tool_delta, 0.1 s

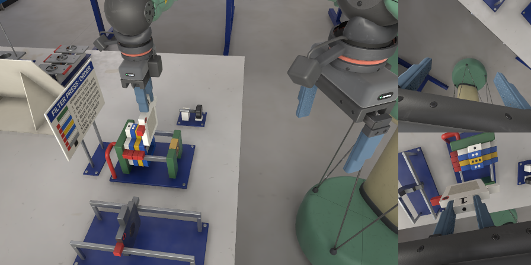R -135 401 536, -1 100 0, 14 0 99, 31. L 178 294 304, 0 100 0, -29 0 96, 110. Camera 674, -2 68 73, 100 3 0

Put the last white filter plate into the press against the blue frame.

R506538526500500500490 L500500500500500500500
